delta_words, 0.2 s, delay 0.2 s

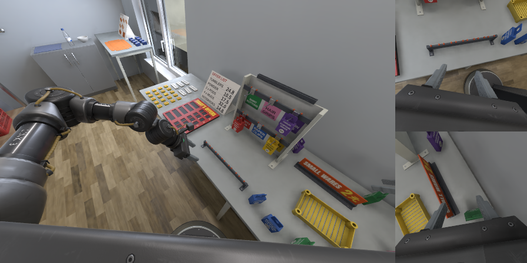R 765 560 190, -24 85 47, 94 7 34, 69. L -16 521 326, 56 82 12, 20 0 -98, 66. Base. Camera 692, 0 76 65, 100 0 0

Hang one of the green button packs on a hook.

R right 37 down 5 near 45 tipaway 5 ccw 3 tipright 2 L right 0 B500500500
